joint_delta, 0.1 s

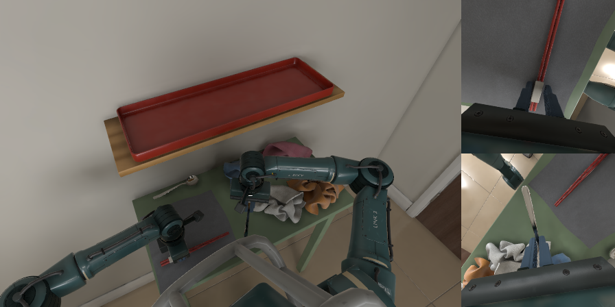R joints 99 49 -90 111 -82 94 -83, 422 -191 92, 0 0 -100, 56 83 0, 6. L joints 93 25 -97 105 91 -84 -10, 413 51 21, 0 0 -100, -100 0 0, 24. Torso joints 250. Base. Camera 53 44 836, 60 -29 -75, -44 -90 -1

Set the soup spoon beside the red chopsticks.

R500500500500500500500499 L515485514466513484480500 B500500500
